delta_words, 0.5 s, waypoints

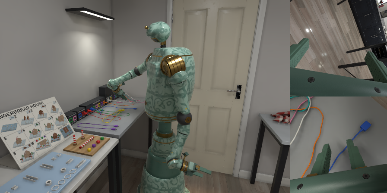R -199 474 1679, 47 77 44, 68 0 -73, 32. L 372 746 945, 94 32 -14, 15 -72 -68, 110. Base. Camera 1437, 0 26 97, 100 -1 0

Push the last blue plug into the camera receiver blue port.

R right 60 down 5 near 10 cw 35 tipright 1 L right 0 B500501500
